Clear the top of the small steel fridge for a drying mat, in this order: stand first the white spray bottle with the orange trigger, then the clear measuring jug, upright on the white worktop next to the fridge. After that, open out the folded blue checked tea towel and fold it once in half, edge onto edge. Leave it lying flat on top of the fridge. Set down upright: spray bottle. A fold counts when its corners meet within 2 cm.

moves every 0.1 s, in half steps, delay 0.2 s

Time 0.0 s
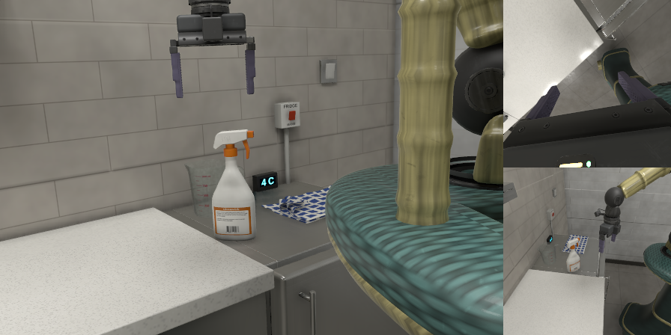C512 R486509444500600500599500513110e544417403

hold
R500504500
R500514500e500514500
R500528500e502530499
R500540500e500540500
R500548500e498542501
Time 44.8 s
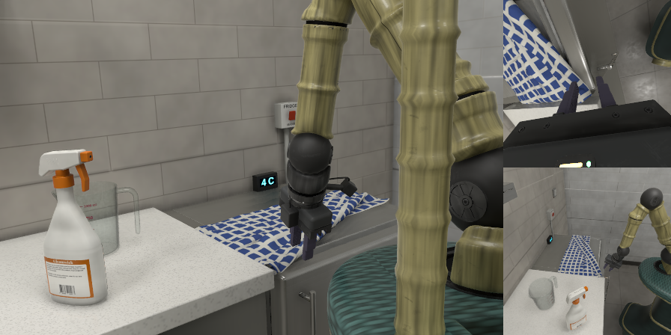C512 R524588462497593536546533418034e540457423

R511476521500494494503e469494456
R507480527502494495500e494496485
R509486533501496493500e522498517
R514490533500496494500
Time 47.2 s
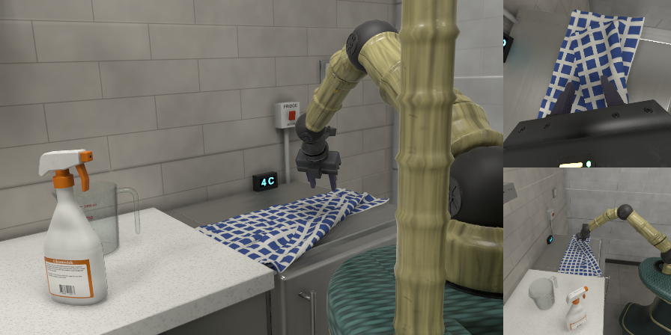C512 R552584563523580555591502459049e560497469

R513526564507492495500
R514526555506494498500
R509522544506496498500
R507512527
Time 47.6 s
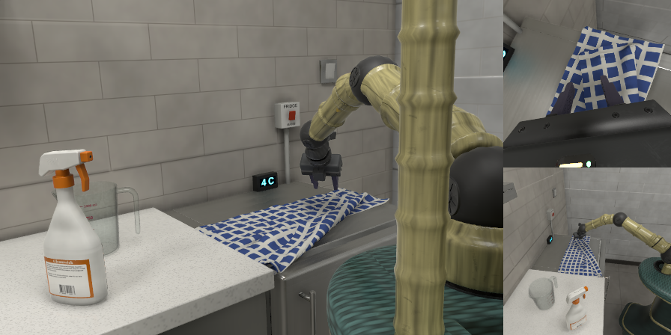C512 R555589578523577560594500465049e563513475

R500506511502498499500
hold
hold
hold
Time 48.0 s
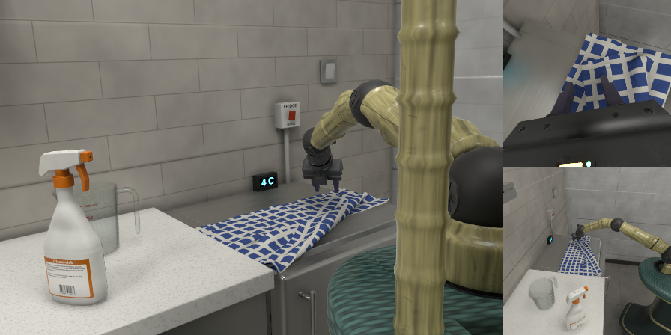C512 R556592583522576561594500466049e563518477

hold
R506504504502502499500
R511512511502504499500
R513520516502506499500
R515522516501506497500
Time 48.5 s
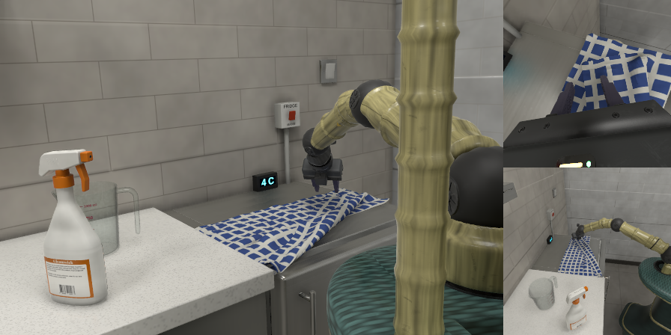C512 R557593584523575562594500465049e563521477

R512518513501504497500
R506512509
R502510506500502500500
R502510504500502500494
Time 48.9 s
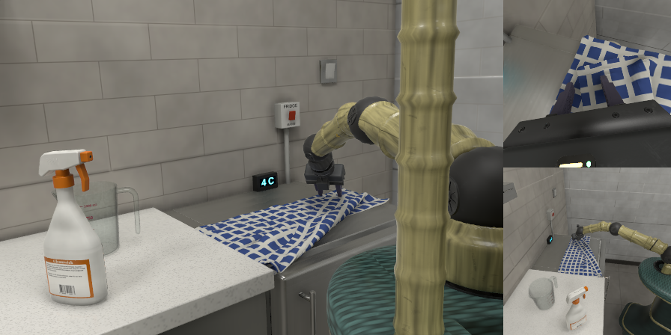C512 R560597587526574561593499462049e562529478

R503506501
R506502498500500500491
R507500497
R507500497500500500493
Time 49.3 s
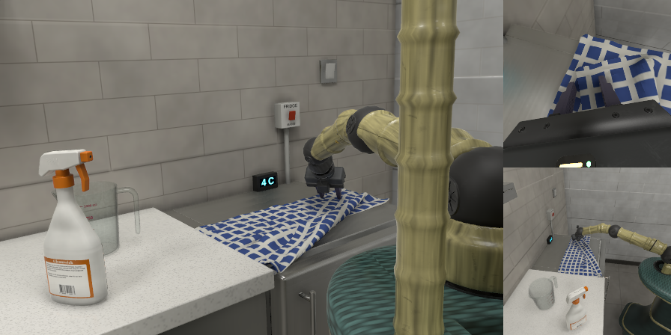C512 R560599588527574561592499461043e562532479

R507500497
R509500496500500500493
R509500496
R507500497500500500495
